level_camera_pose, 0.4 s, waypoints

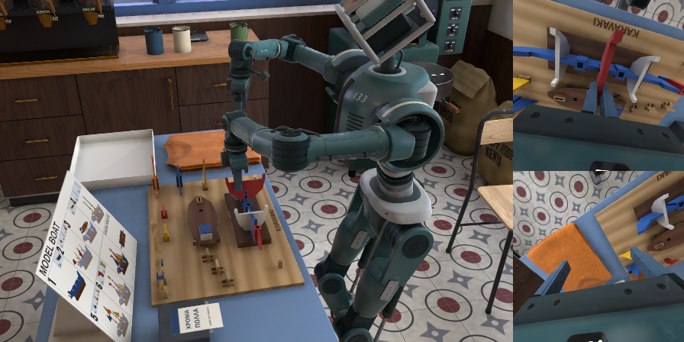R -59 694 1607, -1 100 -1, -11 -1 -99, 110. L -65 809 1311, 1 100 0, 20 0 -98, 7. Base. Camera 1809, -1 50 87, 100 1 0
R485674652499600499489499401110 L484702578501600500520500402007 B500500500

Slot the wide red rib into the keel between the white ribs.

L484707578501600500520500402000
